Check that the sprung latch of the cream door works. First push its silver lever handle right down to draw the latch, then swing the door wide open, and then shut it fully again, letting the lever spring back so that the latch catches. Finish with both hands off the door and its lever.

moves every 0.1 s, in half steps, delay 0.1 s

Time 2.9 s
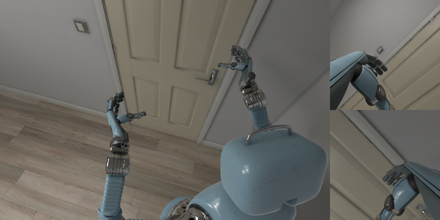C556 R575639418420511560560498580108t516523626i525655627m507655627r489656622l472656603e627701355 L472654361571514569570495429108t516477626i525345627m507345627r489344622l472344603e458707257

hold
R500502500e488512499 L500504500
R500512500e463534500 L500512500e503516505
R500526500e447554500 L500526500e504532509
R498538500e443564499 L500538500e504544509
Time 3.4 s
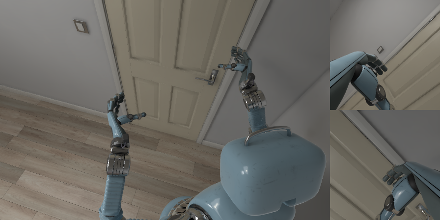C556 R575642418420511559560498580108t516523626i525655627m507655627r489656622l472656603e620708355 L472658361571514569570495429108t516477626i525345627m507345627r489344622l472344603e459711258

R500546500e446570496 L500546500e507550506
R500554500e500554492 L500554500e510556500
R500548500e582510502 L500550500e506550501
R502544502e601488509 L502542500e501544504
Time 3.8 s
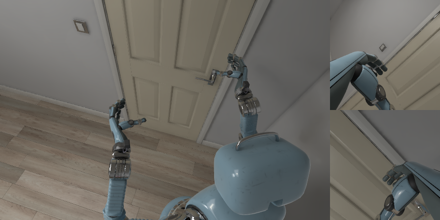C556 R575653418420510560560498580108t516523626i525655627m507655627r489656622l472656603e622717355 L471669362571514569570495429108t516477626i525345627m507345627r489344622l472344603e461723258

R501548504498500500500e562504506 L502538500e499542506
R495550505e522528503 L498542500e499544506
R492554506497498497500e506542501 L498544500e501546504
R496554507e500544502 L500542500e501546504
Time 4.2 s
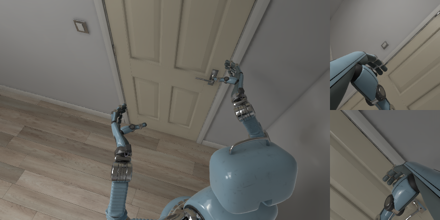C556 R574665419420512559560499580108t516523626i525655627m507655627r489656622l472656603e630722355 L471678362571514569570495429108t516477626i525345627m507345627r489344622l472344603e461733259

R499550506498500500500e499542504 L502538500e498542508
R497550505498500500500e497542505 L500540498e497542505
R494552507497500497500e497546503 L498542498e499544506
R496552507e497544503 L500540500e498544508
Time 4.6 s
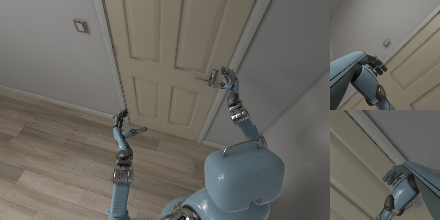C556 R574677421420514559559499580108t516523626i525655627m507655627r489656622l472656603e630732356 L471688362571514569570495429108t516477626i525345627m507345627r489344622l472344603e461743260

R498552508498500500500e499544504 L502536500e496542509
R496544507498500500500e497538512 L500530498e491538512
R497530503498500500500e495526513 L500520498e491528512
L500508498e496512507
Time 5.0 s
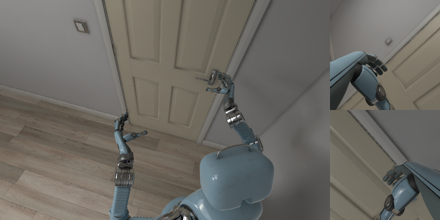C556 R573686422421516559560501580108t516523626i525655627m507655627r489656622l472656603e629741358 L471694362571514569571495429108t516477626i525345627m507345627r489344622l472344603e459751263

hold
hold
hold
R500502502
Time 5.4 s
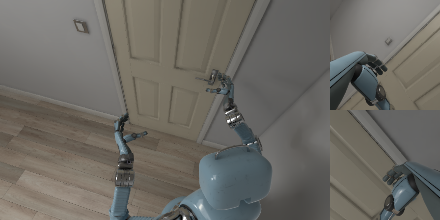C556 R573686422421515559559501580108t516523626i525655627m507655627r489656622l472656603e629741358 L472694361571514569570496429108t516477626i525345627m507345627r489344622l472344603e459751263

hold
Rt514509502i500508497m500503500
Rt545536497i501521491m500516498r499508498l499501499
Rt562567476i503537475m499541487r497524491l495504496
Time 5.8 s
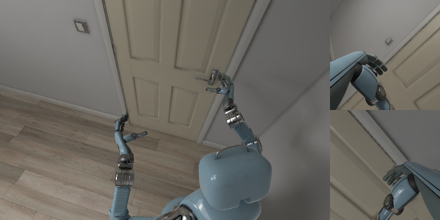C556 R573686422421515559559501580108t535534629i525665624m507661627r488658622l472656603e629741358 L472694361571514569570496429108t516477626i525345627m507345627r489344622l472344603e459751263

Rt544586449i503536469m498546479r494536480l490512487
Rt499583438i502522477m498537475r493536474l485520474
Rt477554456i501510487m499520480r495523479l488515480
Rt479523482i501505492r498511487
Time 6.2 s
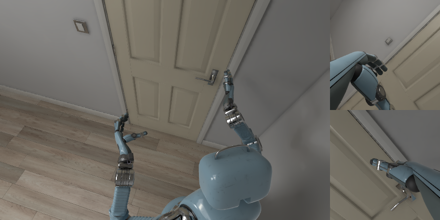C556 R573686422421515559560501580055t565636563i528701593m505713599r481702594l458672584e629741358 L472694361571514569570495429108t516477626i525345627m507345627r489344622l472344603e459751263

Rt492506497i500496504m500500499r499503496
Rt498501501i498469523m500480518r501491509l499500500
Rt500499503i496443525m500447529r503463526l503484513
Rt502497503i497440512m500429520r505435525l507457519
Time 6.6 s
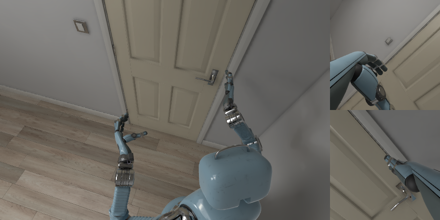C556 R573686422421515559559501580025t561638563i526669614m505690617r482690605l457668589e629741358 L472694361571514569570495429108t516477626i525345627m507345627r489344622l472344603e459751263

Rt503497503i498455499m500443505r504437512l508444512
Rt504496503r502457497l506455498
Ri500490498m500490497
Ri500497499m500495498r500493497
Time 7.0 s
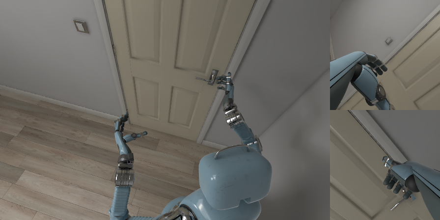C556 R573686422421515559559501580000t566634567i524624613m505632622r486622615l466607599e629741358 L472694361571514569570495429108t516477626i525345627m507345627r489344622l472344603e459751263

R500500500500500498500l500498499 L498500500
R499506506502502492500r500499500l500499499 L486500497499500504500
R497512514503502486500 L473502494496502509500
R494516519504502481500 L457504490493502513500
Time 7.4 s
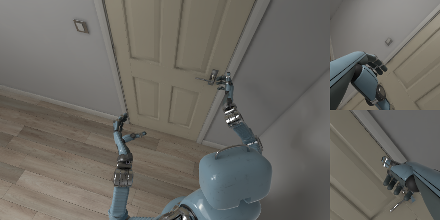C556 R573688424422519560560496580000t566633567i524624613m505630621r486621614l466606598e630741357 L469695361571517569570497429108t516477626i525345627m507345627r489344622l472344603e457750261

R494520525506504475500 L447504488494504517500
R493524529505504468500 L438504486494504519500
R492526533506504466500e523484499 L432506484493504521500
R492528535508504465500e521484499 L427508485493506521500
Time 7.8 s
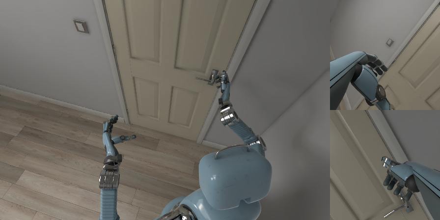C556 R571693431430533563560479578000t566633567i524624613m505630621r486621614l466606597e634738357 L455696358570531565567503426108t516477626i525345627m507345627r489344622l472344603e452744253

R492530537508504465500e516486500 L424510485495506521500
R492530537508504465500e512486503 L422510484497506520500
R492530535508504465500e509486504 L422508484498508518500
R492530535508504465500 L422510484498508518500
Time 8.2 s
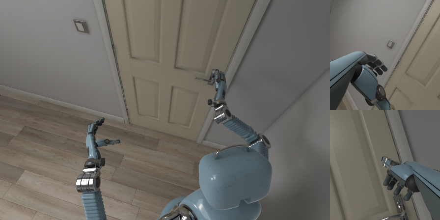C556 R570702440445548568552456573000t566633567i524624613m505630621r486621614l466606597e637735357 L436699354568544559561511421108t516477626i525345627m507345627r489344622l472344603e449739248

R492530535508504465500 L422510484500508516500
R494530536508504465500 L422512484503506515500
R492530535508504465500 L422512482505506515500
R492532535508504465500e497488512 L424512483505506513500
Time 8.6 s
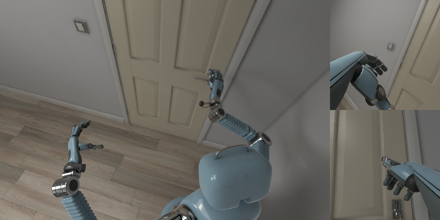C556 R569709448462557573539439568000t566633567i524624613m505630621r486621614l466606597e637733359 L418702350566550556554520418108t516477626i525345627m507345627r489344622l472344603e447736249

R492532535508504465500 L422514482508506512500
R492530535508504465500 L422514482510504510500
R492532535508504465500 L424514481510502510500
R492532535508502465500 L427514479510502509500
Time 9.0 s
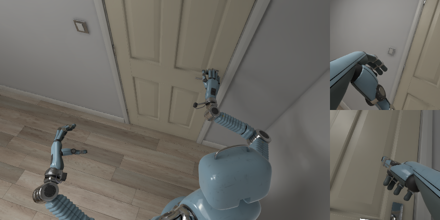C556 R568715456478560577525427564000t566633567i524624613m505630621r486621614l466606597e635732361 L403705346565551557549529418108t516477626i525345627m507345627r489344622l472344603e444733254

R492534533508502465500 L429514480511500507500
R493530531508504467500e487492511 L437512481511500505500
R494526527507504471500 L444512483510498502500
R497520522505502477500 L454510485508498502500
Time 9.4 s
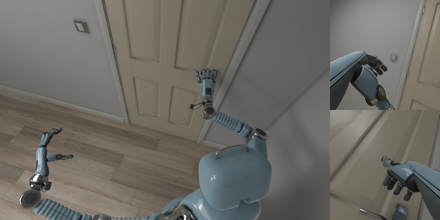C556 R567723464497558581505419558000t566633567i524624613m505630621r486621614l466606597e632731364 L388708342563547561548538421108t516477626i525345627m507345627r489344622l472344603e441727260

R498518516502502484500 L463508490506498501500
R500508510502500492500 L479504493504498501500
R500502502501500496500
R500500498
